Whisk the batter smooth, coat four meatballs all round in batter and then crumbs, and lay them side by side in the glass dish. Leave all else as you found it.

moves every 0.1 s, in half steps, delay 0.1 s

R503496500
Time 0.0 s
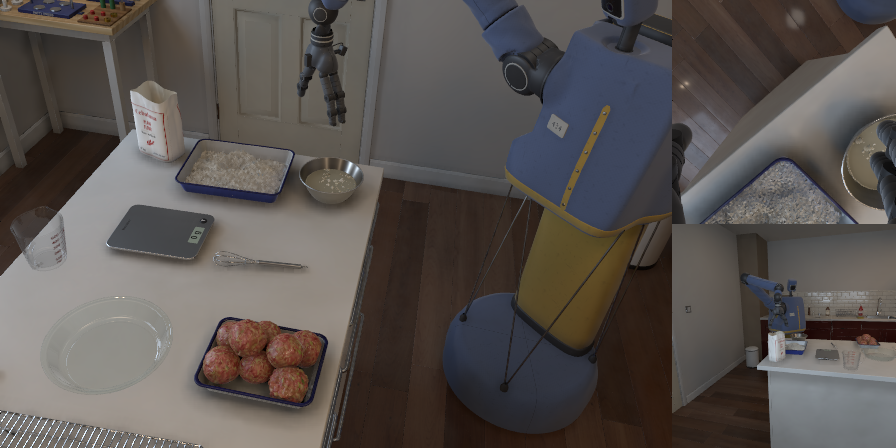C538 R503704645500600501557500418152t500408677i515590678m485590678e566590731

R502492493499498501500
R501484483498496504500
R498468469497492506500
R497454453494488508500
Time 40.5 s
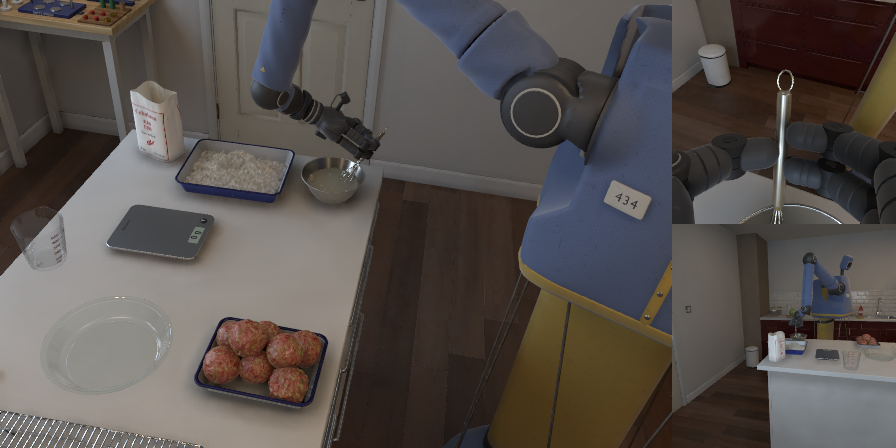C538 R536710606586550508509500400003t500485658i515511660m485510661e499562572

R414498460
R457498409
R517498389
R581498422
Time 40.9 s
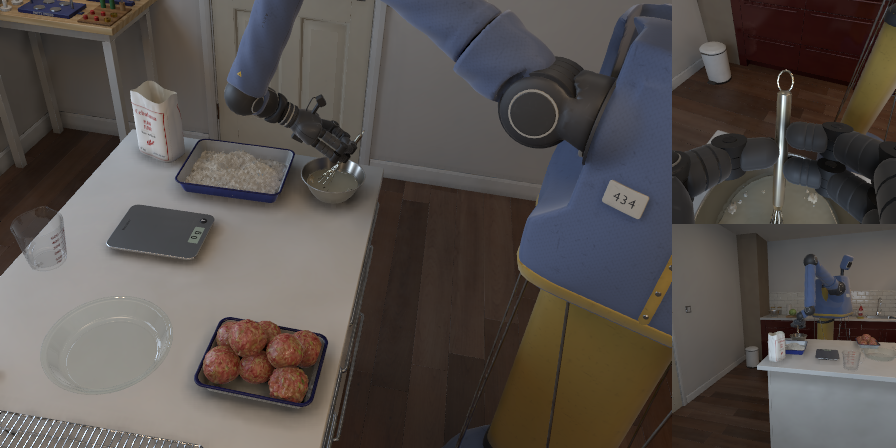C538 R527711591586550509510501400003t500485658i515511660m485510661e498562571

R615496480
R601498553
R554498602
R481496608e482528498
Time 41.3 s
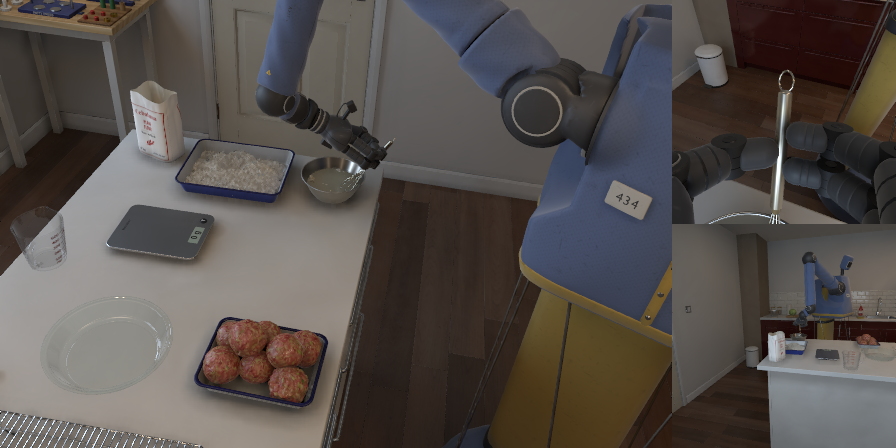C538 R545711599586550508509500400003t500484659i515511660m485510660e502559573

R422496578
R401498511
R414498446
R468496410
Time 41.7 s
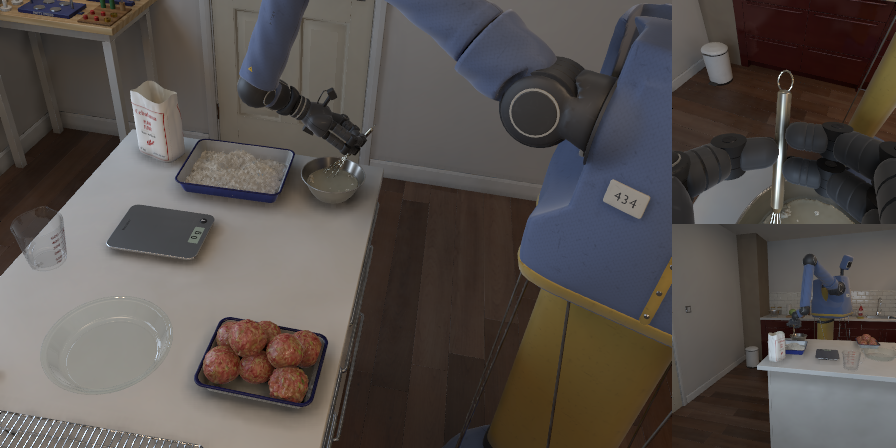C538 R527711604586550508509500400003t500484659i515510659m485510661e498564571

R525496409
R564496449
R572498493
R549500509
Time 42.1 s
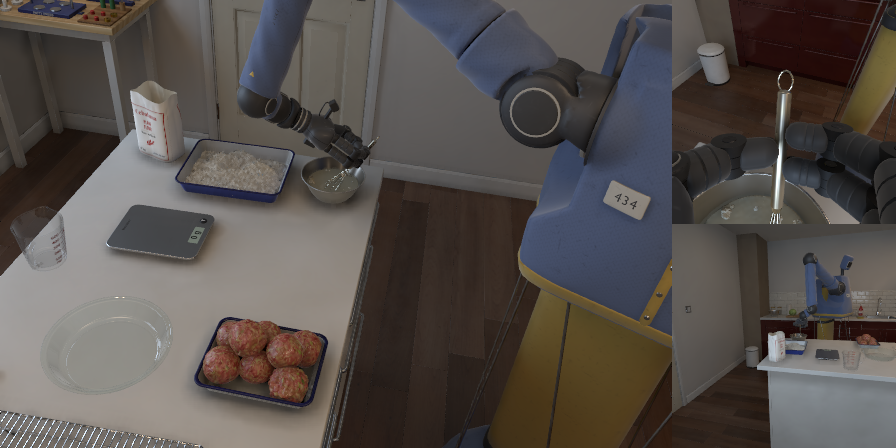C538 R536710592586550509510501400003t500484659i515510659m485510661e501560573

hold
R501498499
hold
hold
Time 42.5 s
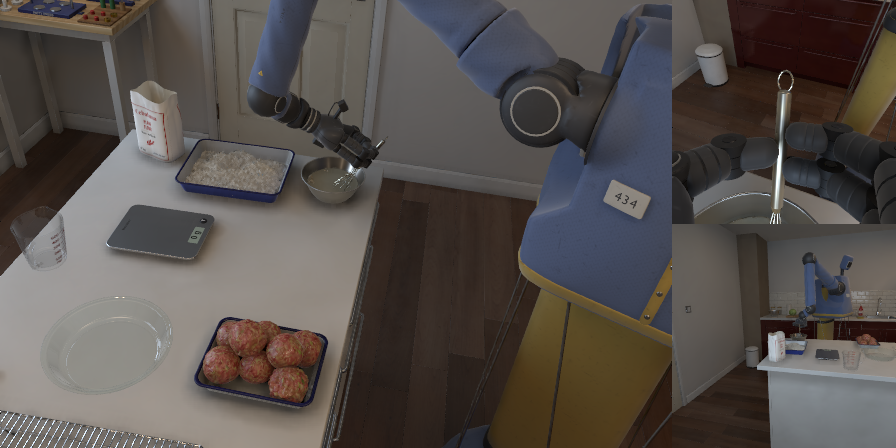C538 R538711593586550508509500400003t500484659i515510659m485510661e501560573

hold
R504496502
R506496503
hold
